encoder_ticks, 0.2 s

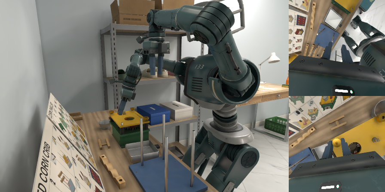R joints 110 22 -108 104 -95 73 84, 481 -45 179, 34 -1 -94, -1 -100 0, 26. L joints 132 33 -91 108 -50 100 18, 329 100 384, 1 0 -100, -86 -50 -1, 30. Torso joints 373. Base. Camera 508 849 455, -16 -96 -22, -99 17 -2
3294,2295,824,3235,969,2882,3000,26,3547,2428,1017,3274,1480,3185,2253,30,373,0,0,2048

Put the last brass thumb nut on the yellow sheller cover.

3281,2244,821,3217,960,2875,3036,0,3548,2427,1017,3272,1481,3186,2253,30,372,0,0,2048
